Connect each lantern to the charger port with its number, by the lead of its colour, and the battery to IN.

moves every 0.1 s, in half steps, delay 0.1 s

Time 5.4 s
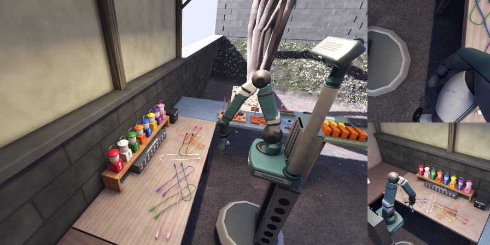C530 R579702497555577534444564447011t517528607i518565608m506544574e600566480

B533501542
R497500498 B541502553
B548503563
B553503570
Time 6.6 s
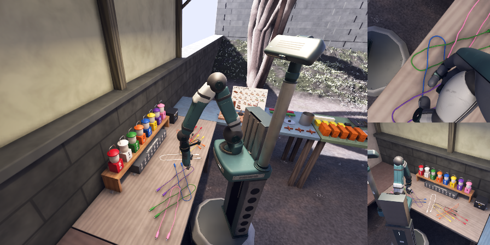C530 R509702464529576558480564425011t517528607i518565608m506544574e537566461

B514501517
hold
R502498504500502500500
hold
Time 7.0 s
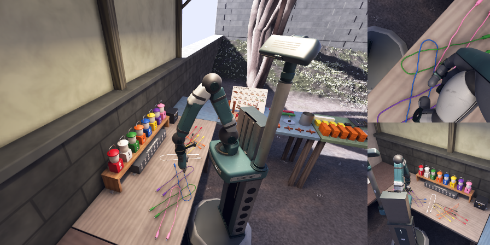C530 R506702462528576558482564425011t517528607i518565608m506544574e534566460

hold
hold
hold
hold
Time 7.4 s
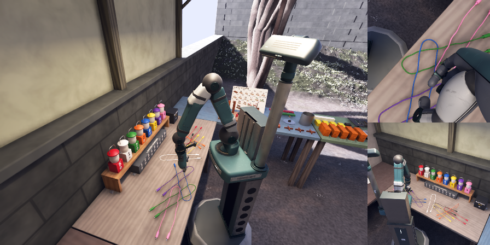C530 R506702462528576558482564425011t517528607i518565608m506544574e534566460

R499506514501500496500
R500514534500500490500
R499526566497500480500
R499536593492500474500
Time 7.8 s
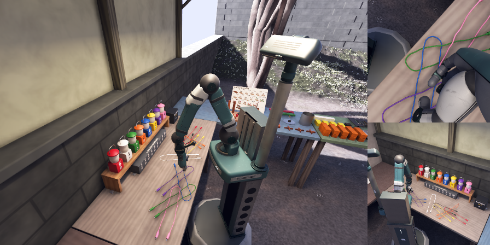C530 R506705470533575557487564424011t517528607i518565608m506544574e527568463

R503544611485500469500
R507548619478500469500
R512548623471502472500
R514548621466502475500
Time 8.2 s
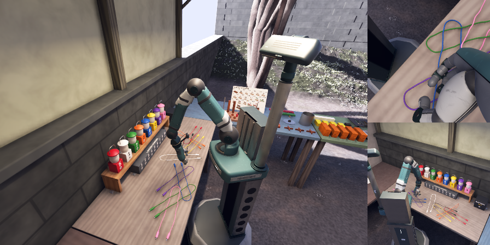C530 R509715495550574545499553415011t517528607i518565608m506544574e513581485

R516548621462502480500
R519548620459502485500
R525548619457502491500
R527546613456500495500
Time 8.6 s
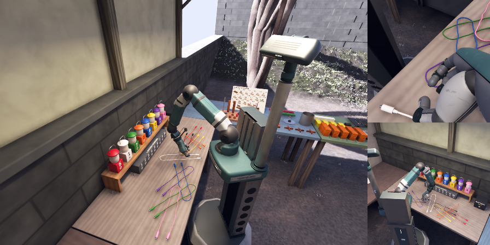C530 R514725521560578520502524403011t517528607i518565608m506544574e511601512

R523544598460500501500
R518542577468500504500
R510540544482500501500
R502536514
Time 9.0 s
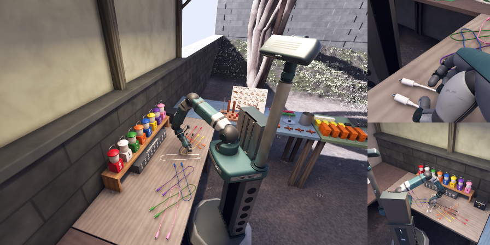C530 R519734538559581500501500400011t517528607i518565608m506544574e515620528

R496522499
hold
R498500499
hold
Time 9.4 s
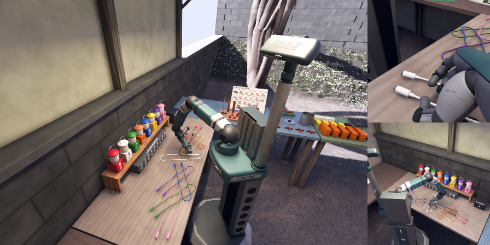C530 R519737538559581501501500400011t517528607i518565608m506544574e515622528

R501500498
R510504497500502500500
R522512496500504500500
R537522493500508500500
R545530488500510500500
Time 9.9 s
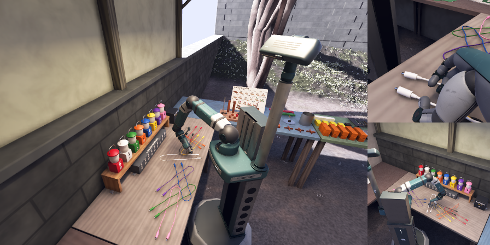C530 R522739537559581499499500400011t517528607i518565608m506544574e517623530

R543534489500508500500
R531536491500506500500
R518530496500504500500
R507520497
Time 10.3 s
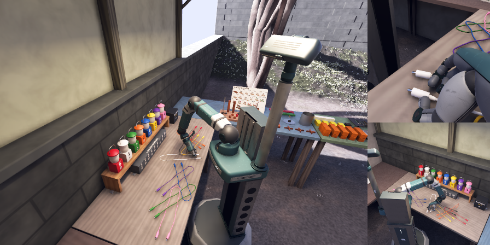C530 R530746535559581495493500400011t517528607i518565608m506544574e520627534

R501512498
R500508500
hold
Rt499500500i500500501
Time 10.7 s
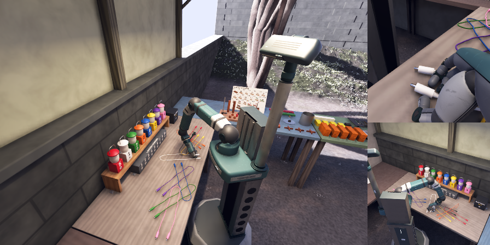C530 R530748535558581495492500400011t518529606i518565607m506544574e520628534

hold
hold
Rt499505501i500496501
hold
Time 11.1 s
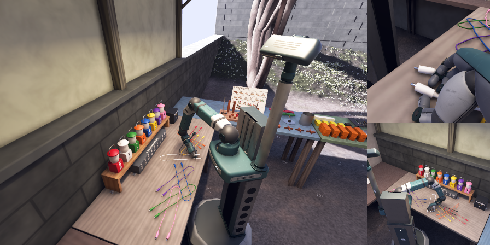C530 R530748535558581495492500400010t518529606i518565607m506544574e520628534

hold
Ri500495500
Rt499502500
Rt499498500i501495500
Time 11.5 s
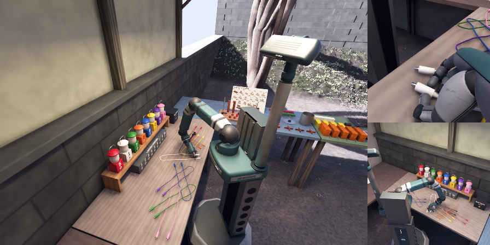C530 R530748535558581495492500400004t519533607i518560607m506544574e520628534

Rt499497500i501496501
Rt499501499i500499500
Rt499506498i500496498m500500497
Rt500511496i501493496
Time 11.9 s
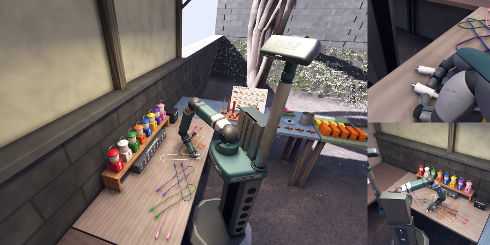C530 R530748535558581495492500400003t519532606i519557607m506544574e520628534

R500502500t500511495i501492495m500500497
R500498500t500511495i502491496m500500497
R500490500m500500497
R498478499t501508497i502492497m500500497
